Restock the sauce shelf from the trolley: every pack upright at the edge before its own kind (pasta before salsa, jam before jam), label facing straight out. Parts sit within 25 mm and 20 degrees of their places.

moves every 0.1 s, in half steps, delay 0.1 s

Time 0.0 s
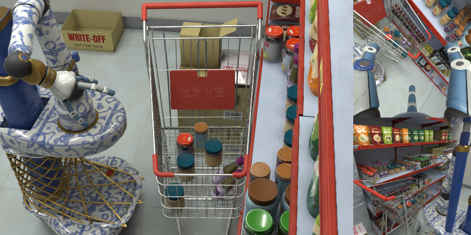C545 R426754527573567513518500402142t500418647i571541647m429541647e375712601

hold
R500496500
R500490500e500490500
R500480500e500478500
R500470500e500468500
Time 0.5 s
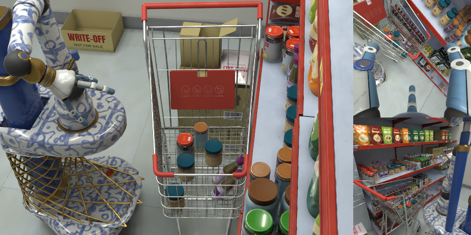C545 R426752527573567513518500402142t500418647i571541647m429541647e375711601

R500462500e500462500
R500454500e500458500
R500448500e500458500
R500452500e500458500
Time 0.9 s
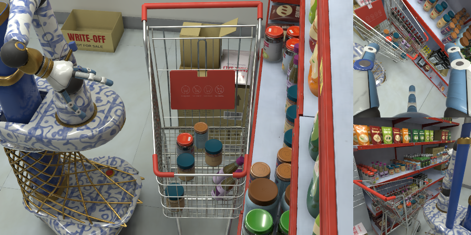C545 R426741527573567513518500402142t500418647i571541647m429541647e375701601

R500456500e500458500
R500458500e500458500
R500458500e500458500
R500460500e500458500
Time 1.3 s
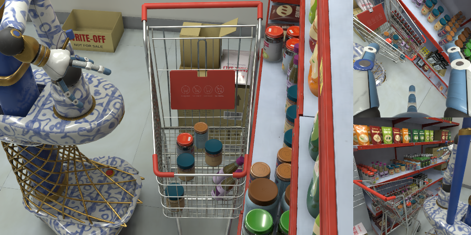C545 R426733527573567513518500402142t500418647i571541647m429541647e375694601

R500458500e500458500
R500456500e500458500
R500458500e500458500
R500460500e500458500
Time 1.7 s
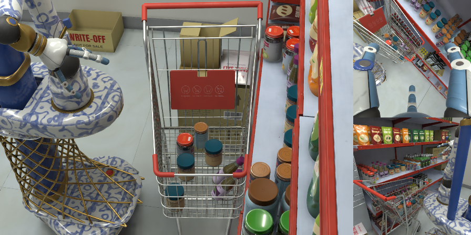C545 R426724527573567513518500402142t500418647i571541647m429541647e375685601

R500458498e500458500
R500456498e500458498
R502458500e500458500
R500460500e500458500
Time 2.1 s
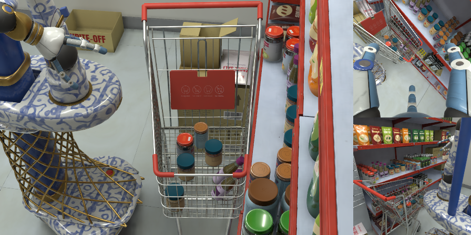C545 R426715527573567513518500402142t500418647i571541647m429541647e375676601

R500460500e500458500
R500458500e500458500
R500458500e500458500
R500460500e500458500
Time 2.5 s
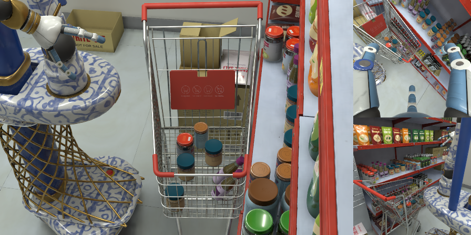C545 R426706527573567513518500402142t500418647i571541647m429541647e375667601

R500462500e500458500
R500466500e500458500
R500476500e500466500
R500486500e500482500
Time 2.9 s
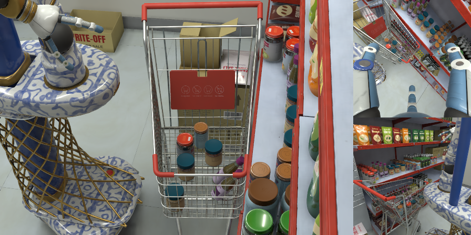C545 R426698527573567513518500402142t500418647i571541647m429541647e375656601

hold
hold
hold
hold
R500500500 B502500501
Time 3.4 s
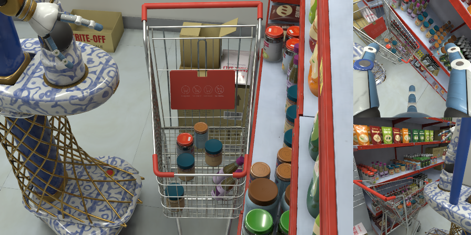C545 R426697527573567513518500402142t500418647i571541647m429541647e375655601

B510500504
B522499509
B531499512
B535499514
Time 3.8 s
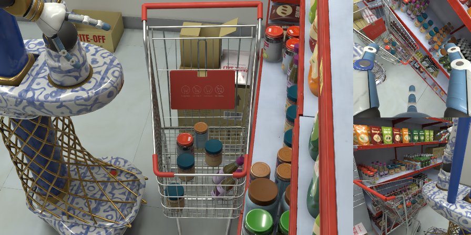C545 R433697526573567515520500402142t500418647i571541647m429541647e379655599

B535499514
B530500512
B521500509
B510500504
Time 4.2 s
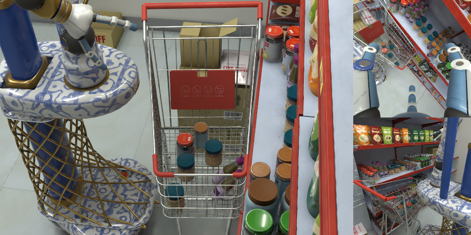C545 R450697525572567518524500403142t500418647i571541647m429541647e393655596

hold
hold
hold
hold
